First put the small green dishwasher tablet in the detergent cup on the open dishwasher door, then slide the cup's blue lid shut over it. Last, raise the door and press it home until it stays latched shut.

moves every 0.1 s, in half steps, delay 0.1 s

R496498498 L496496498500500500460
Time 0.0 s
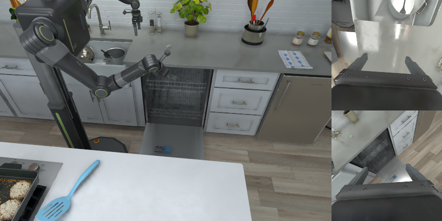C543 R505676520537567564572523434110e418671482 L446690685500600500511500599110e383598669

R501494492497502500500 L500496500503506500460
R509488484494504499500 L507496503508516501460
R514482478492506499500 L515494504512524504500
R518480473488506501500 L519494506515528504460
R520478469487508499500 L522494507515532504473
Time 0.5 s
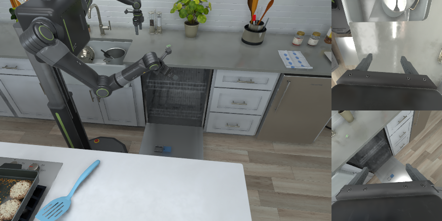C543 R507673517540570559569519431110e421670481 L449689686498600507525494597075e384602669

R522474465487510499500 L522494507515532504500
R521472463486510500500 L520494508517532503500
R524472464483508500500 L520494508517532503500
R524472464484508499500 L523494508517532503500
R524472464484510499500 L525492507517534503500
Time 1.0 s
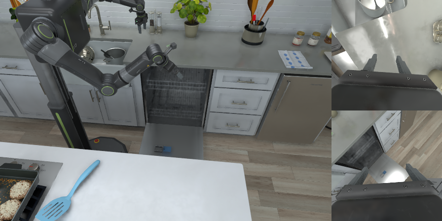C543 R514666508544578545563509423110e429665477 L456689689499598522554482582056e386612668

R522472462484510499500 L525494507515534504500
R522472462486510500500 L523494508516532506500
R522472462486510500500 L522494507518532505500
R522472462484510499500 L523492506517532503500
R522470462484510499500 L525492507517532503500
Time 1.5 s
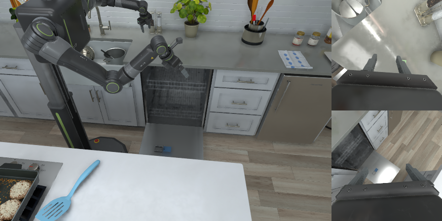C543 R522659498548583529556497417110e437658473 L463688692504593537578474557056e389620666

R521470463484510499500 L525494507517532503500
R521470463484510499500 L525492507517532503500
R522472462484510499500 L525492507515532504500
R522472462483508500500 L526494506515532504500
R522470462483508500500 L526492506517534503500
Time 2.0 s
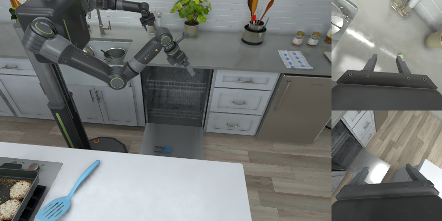C543 R529651488550586511548483414110e443650471 L471686694514587548592471526056e391626665

R522470462484510499500 L525492504517534503500
R521470463486510500500 L523492506517532503500
R521470463486510500500 L523492506515532504500
R521470463484510499500 L526494506515532504500
R521470463484510499500 L528494505517532503500
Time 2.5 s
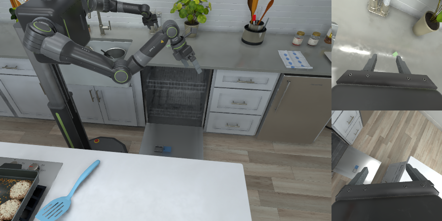C543 R536643478550586494540471413110e450640469 L479685696527580554596474491056e391629663

R522468462484510499500 L527492503517532503500
R521470461484508499500 L525492504517532503500
R520470462484508499500 L525492504515532504500
R521468463484510499500 L526492502515532504500
R521468463484510499500 L526492502517532503500
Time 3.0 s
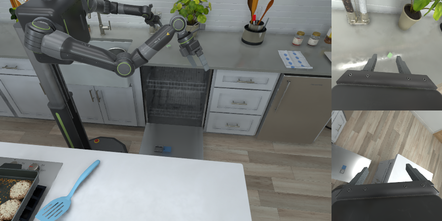C543 R543635468549584476532457415110e455630468 L488684698541573555589481458056e392632662

R519470465486510498500 L527492503517532503500
R518470466486508498500 L527492503517534503500
R516472467487508499500 L526492502515532504500
R515474470487508499500 L524492500515532504500
R512478475490506500500 L520494501514528502500
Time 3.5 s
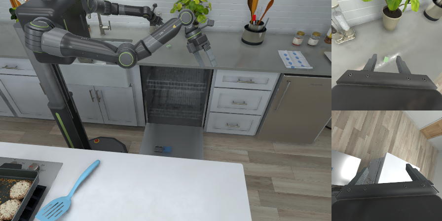C543 R549627459547579461524446420110e459619468 L496682699555567550572494431056e393634661

R508482477492504499500 L516496501511524502500
R503486483494504499500 L510496500508516501500
R498494494497502500500
R496498498 L498496497
hold
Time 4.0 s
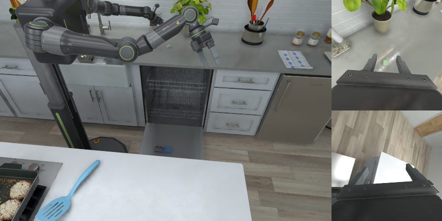C543 R552624455545577454522441422110e460612468 L500682700561564546560501420056e394635661

hold
hold
R493498497 L495496496
R489498495 L492494496
R489498495
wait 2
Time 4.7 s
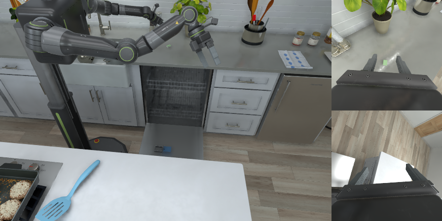C543 R551624455545577455522441422110e460613468 L500682699561564546560500420056e394634661

hold
R496502498 L498500497
R495512496e502504503 L498510497e509520496
R495524496e502518503 L496522498e508534497
R496536498e502528503 L496534498e508544497
R496544498e501536504 L496542498e508552494
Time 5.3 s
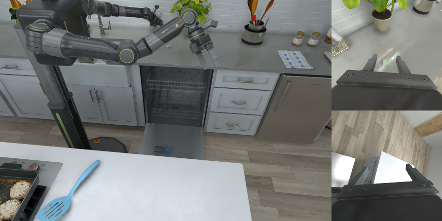C543 R551628455545577455522441422110e460616468 L500685699561564546560500420056e394637661

R494552499e500542503 L496550498e509556491
R494546499e501536504 L496544498e510552493
R495538496e502530503 L498536497e509546496
R495536496e502530503 L498534497e509546496
R495536496e502530503 L496536498e508546497
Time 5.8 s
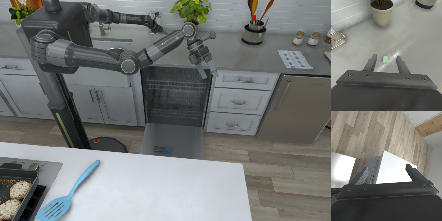C543 R551641455545577454522441422110e460629468 L500698699561564546560500420056e394650660

R496538498e502530503 L496536498e508546497
R496536498e502530503 L496534498e508544497
R494538499e502532503 L496536498e509546496
R494536499e502530503 L496534498e509544496
R496536498e502530503 L498534497e509544496
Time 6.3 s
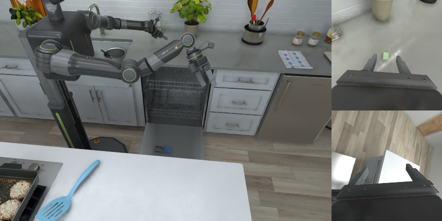C543 R551652455545577455522441422110e460640468 L499709699561564546560500420056e394661661

R496536498e502530503 L499536498e508546497
R495534496e502530503 L497532500e506544498
R495524496e504522502 L496522498e506534501
R496512498 L496510498
hold
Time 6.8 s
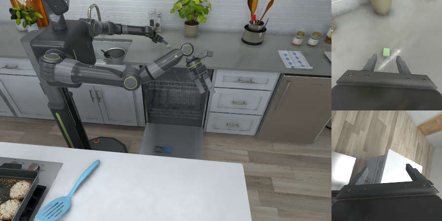C543 R551661455545577454522441422110e460650468 L500719699561564546560500420056e394671661

hold
hold
hold
L511510509500502500497
L525522519
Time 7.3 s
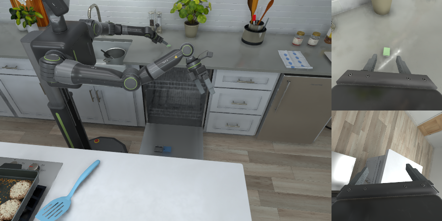C543 R551662455545577455522441422110e460650468 L500719699561564546560500420056e394672661

L529532521497504500500
L527536521
L520532515
L512524506502500499497
L501512502
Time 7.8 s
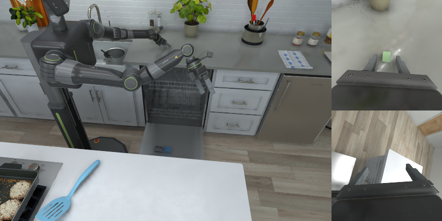C543 R551662455545577454522441422110e460650468 L507728705562565544558499419053e405679655

L496502498500500500497
hold
L497496500502500499497
hold
L498496497500500500497
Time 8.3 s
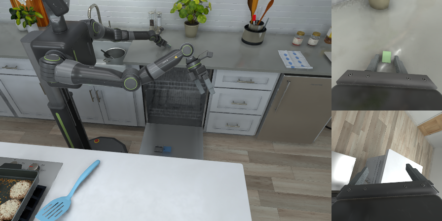C543 R551662455545577455522441422110e460650468 L508730706563564544558500418044e406681654

hold
L496496498500500500497
hold
L496496498500500500497
hold
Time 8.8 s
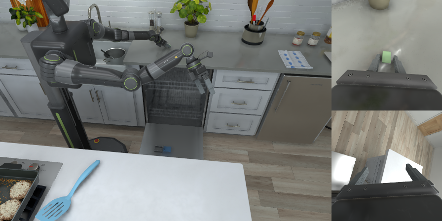C543 R551662455545577455522441422110e460650468 L508730706562565544558500418038e406681654

L498498497500500500497
hold
L496496498502500499497
L496496498
L496496498500500500497
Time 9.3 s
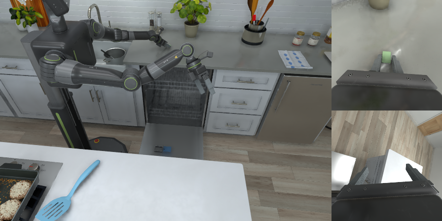C543 R551662455545577455522441422110e460650468 L508730706562564544558500418029e406681654

hold
L498496497500500500497
hold
L498496497500500500497
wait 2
L498466501
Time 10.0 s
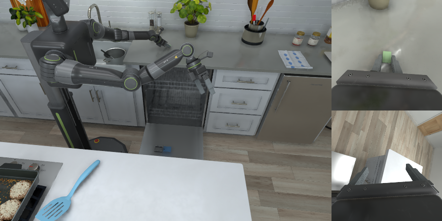C543 R551662455545577455522441422110e460650468 L508730706562565544558500418025e406681654

L502438496
L508438465497504502500
L515456431493506505500
L517476410495508506500
L516494396493510507500
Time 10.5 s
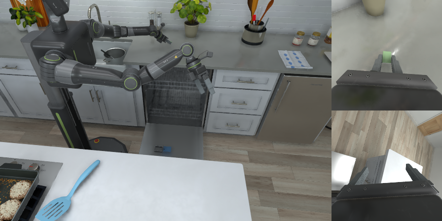C543 R551662455545577454522441422110e460650468 L510719698562567541556499417025e405675657

L510502393492510506500
L509502394493510505500
L504502394495510503500
L500502392494510502500
L499504391496510501500
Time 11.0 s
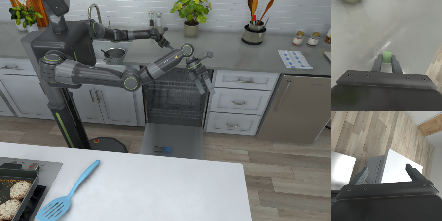C543 R551662455545577454522441422110e460650468 L514719670562572531548497412025e406682653

L499506393497510500500
L499510393496512498500
L499514393495514496500
L498520396497516495500
L499526398497516492500
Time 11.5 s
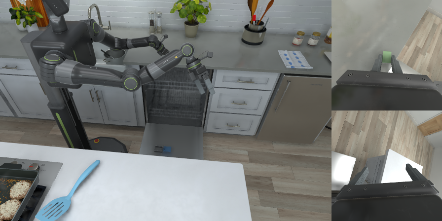C543 R551662455545577454522441422110e460650468 L514722640565573522538493408025e407696642

L498534399497516492500
L495538401495518493500
L484540404493518497500
L469544407494516502500
L455546414492514506500
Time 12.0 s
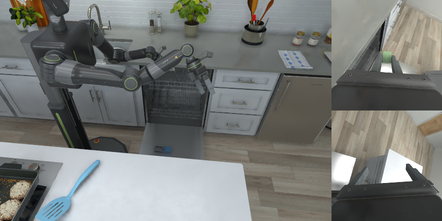C543 R551662455545577455522441422110e460650468 L513732612571570507522488403025e403711623

L445546421490512510500
L434546427488512514500
L426546432487512516500
L419544437487512519500
L414540440485512520500
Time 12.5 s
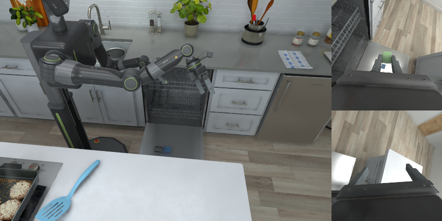C543 R551662455545577455522441422110e460650468 L497746591564577492512480403025e391720608

L414532443485512520500
L415526445484512519500
L425520452487510516500
L440514464489508512500
L468506479493504507500
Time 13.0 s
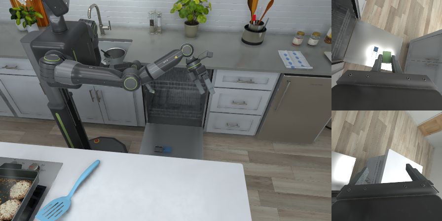C543 R551662455545577455522441422110e460650468 L474754576548584475507469405025e376722600

R496498498
L499498498
hold
hold
hold
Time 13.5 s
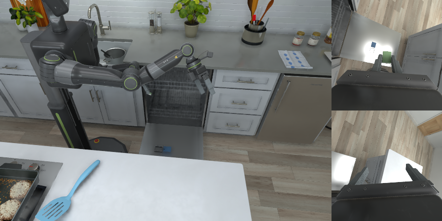C543 R551662455545577455522441422110e460650468 L470755573544585472506466406025e374722598

hold
L498500501
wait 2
L499498498
hold
R496500498 L499500498
R496506498e501502502 L499506498e506510498
R494516499e501512502 L497514500e507520500
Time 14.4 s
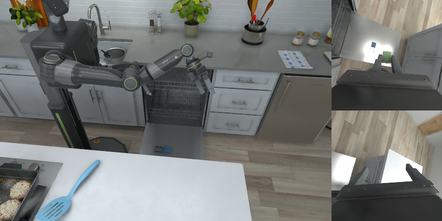C543 R551662455545577455522441422110e460650468 L470756573544585472506466406025e374722598

R494522499e501518502 L497522500e506528501
R497528500e501524502 L499530498e504532499
R497536500e501530502 L499536498e506538498
R496544498e500538500 L499542498e503540498
R496548498e500542500 L497548500e503540498
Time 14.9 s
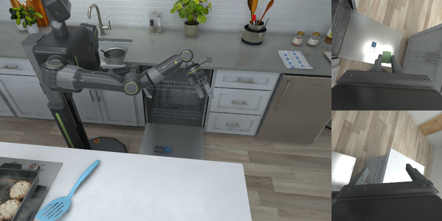C543 R551669455545577455522441422110e460658468 L470763573544585472506466406025e374730598

R496544498e500538500 L497546500e503540498
R496540498e500534500 L497538500e504540499
R496538498e501534502 L497536500e504540499
R494538499e501534502 L497536500e504540499
R494534499e501532502 L500536500e507540500
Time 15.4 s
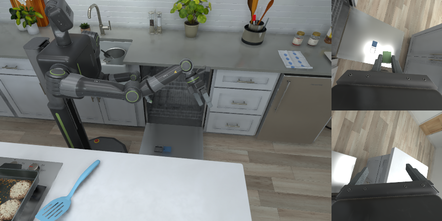C543 R551682455545577455522441422110e460670468 L470776573544585472506466406025e374741598

R496536498e503532500 L500538500e507540500
R496536498e503532500 L499536498e504540499
R496540498e500534500 L497538500e503540498
R496538498e501532502 L497538500e504540499
R497536500e501532502 L499536498e504540499
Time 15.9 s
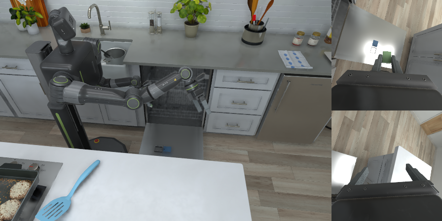C543 R551693455545577455522441422110e460681468 L470787573544585472506466406025e374752598

R497534500e501532502 L499534498e506540498
R496538498e500534500 L499538498e504540499
R496538498e500534500 L497538500e504540499
R496536498e501532502 L497536500e504540499
R497538500e501534502 L500538500e504540499
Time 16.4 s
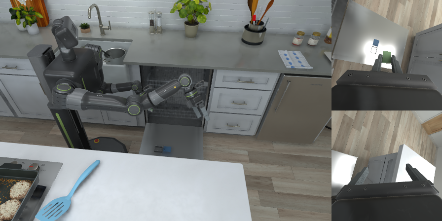C543 R551704455545577455522441422110e460692468 L470798573544585472506466406025e374763598

R497538500e501534502 L500536500e504540499
R496538498e500534500 L499536498e504540499
R496538498e500534500 L497538500e504540499
R496538498e500536500 L497538500e504540499
R497536500e501534502 L499536498e504540499
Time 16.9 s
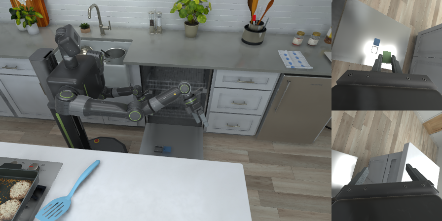C543 R551715455545577455522441422110e460703468 L470809573544585472506466406025e374774598

R497536500e501534502 L499536498e504540499
R497536500e501534502 L500536500e504540499
R496538498e500536500 L498538501e504540499
R496538498e500536500 L497538500e504540499
R496538498e500536500 L497538500e504540499
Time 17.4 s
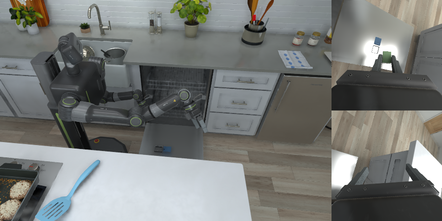C543 R551726455545577455522441422110e460714468 L470820573544585472506466406025e374785598

R497532500e501532502 L499532498e504540499
R497524500e503526500 L500524500e507540503
R496516498e503516500 L500516500e506528501
R496508498 L499510498e504512499
L499502498
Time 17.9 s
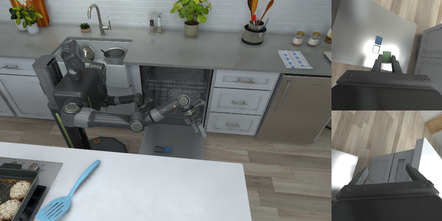C543 R551735455545577454522441422110e460723468 L470828573544585472506466406025e374796599

hold
hold
hold
R497502500 L499502498
R497506500e501504502 L499506498e503508498
R497514500e501512502 L497514500e503516500
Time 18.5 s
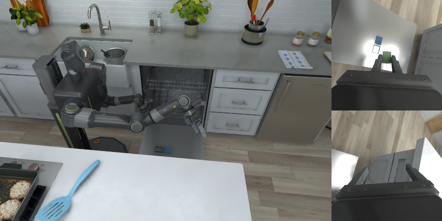C543 R551735455545577455522441422110e460723468 L470829573544585472506466406025e374796598

R497522500e500520500 L498522501e503524500
R497530500e500526500 L500530500e504532499
R496538498e500534500 L500536500e504538499
R496544498e500540500 L499542498e503540498
R497550500e500544500 L499550498e499540496
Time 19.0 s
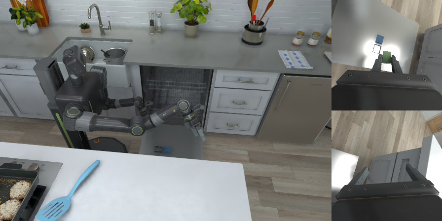C543 R551744455545577455522441422110e460731468 L470838573544585472506466406025e374803598

R497544500e500540500 L497546500e500540497
R496538498e500536500 L498536501e503540500
R496534498e502534499 L498534501e503540500
R497538500e500534500 L499538498e503540498
R497540500e500536500 L499540498e503540498
